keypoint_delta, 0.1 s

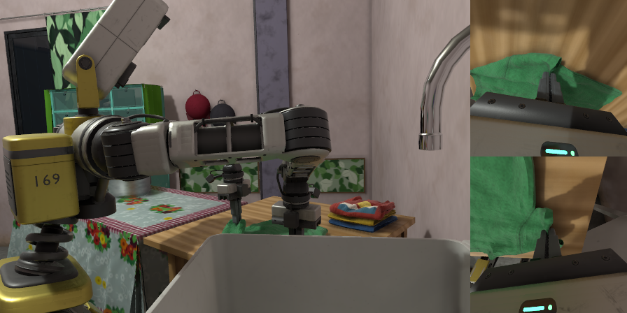R 137 358 914, 0 100 5, 87 3 -48, 3. L -10 347 1185, 4 100 -3, 64 0 77, 2. Base. Camera 400, -1 12 99, 100 5 0

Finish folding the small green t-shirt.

R500500500504500498496500502 L494493499498501496501501505 B500500500
